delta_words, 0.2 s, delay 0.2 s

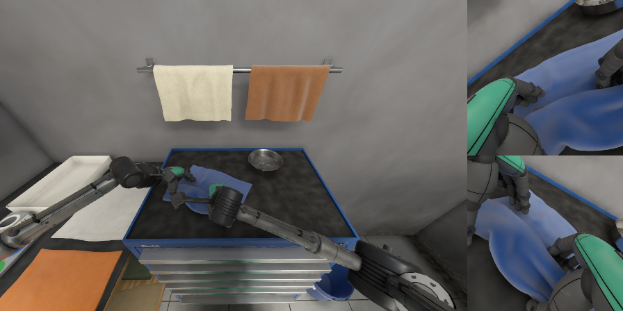R -72 453 306, -22 97 7, -1 -7 100, 55, tips 16 15 124, 21 85 125, 4 85 125, -13 79 122, -27 82 109. L -173 443 361, 20 98 -3, -27 3 -96, 96, tips 15 12 123, 21 -106 124, 4 -106 126, -12 -106 122, -28 -105 102. Base. Head 0 36. Camera 578, 0 61 79, 100 0 0

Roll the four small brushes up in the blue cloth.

R right 0 close 1t500500500i500499500m500500500r500500500l500500500 L left 2 down 6 near 5 cw 1t500500500i500501500m500501500r500500500l500500500 B500500500 E499500
